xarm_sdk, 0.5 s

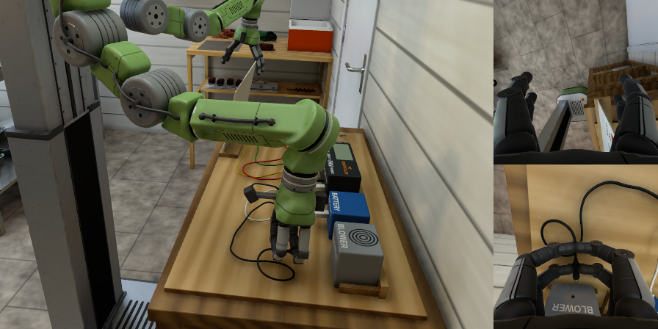R 517 -360 44, -8 -1 -100, -18 98 1, 0, tips 18 -5 130, 18 4 130, -18 10 129, -18 -11 130. L 298 612 168, -14 14 -98, 95 -25 -17, 126, tips 18 74 147, 18 -74 147, -18 -74 147, -18 74 147. Base. Camera 515 -992 535, -10 89 -44, 99 13 3
right.set_servo_cartesian([517.4, -359.7, 44.0, 179.5, -4.9, -169.9])
right.set_gripper_position(0)
right.move_thumb(18.3, -5.5, 129.9)
right.move_index(18.4, 4.5, 129.8)
right.move_middle(-18.4, 10.0, 129.5)
right.move_ring(-18.4, -10.5, 129.6)
left.set_servo_cartesian([297.9, 611.9, 167.9, -170.4, -5.5, 74.4])
left.set_gripper_position(850)
left.move_thumb(18.4, 74.0, 146.6)
left.move_index(18.4, -74.1, 146.5)
left.move_middle(-18.4, -74.1, 146.5)
left.move_ring(-18.4, 74.0, 146.5)
base.move(0.0, 0.0, 0.0)

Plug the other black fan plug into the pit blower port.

right.set_servo_cartesian([544.6, -352.1, 40.4, 179.6, -5.4, -178.9])
right.move_thumb(18.4, 7.4, 119.9)
right.move_index(18.4, -14.9, 115.7)
right.move_middle(-18.4, -9.7, 116.3)
right.move_ring(-18.4, 9.3, 116.4)
left.set_servo_cartesian([297.9, 611.8, 168.0, -170.4, -5.5, 74.4])
base.move(0.0, -0.1, 0.0)
